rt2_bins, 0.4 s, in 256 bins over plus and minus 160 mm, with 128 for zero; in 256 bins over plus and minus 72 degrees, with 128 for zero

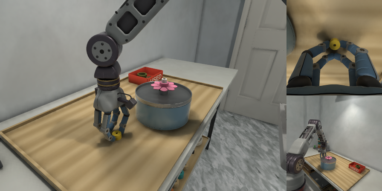R 824 338 29, -1 0 -100, 0 100 0, 21, tips 18 -17 147, 18 20 147, -18 4 143, -18 -6 143. Base. Camera 509 640 362, 50 -75 -44, -83 -56 1

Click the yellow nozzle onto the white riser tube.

0 127 120 181 128 128 128 245 128 136 121 128 118 117 128 119 118 128 137 118 128 128 128
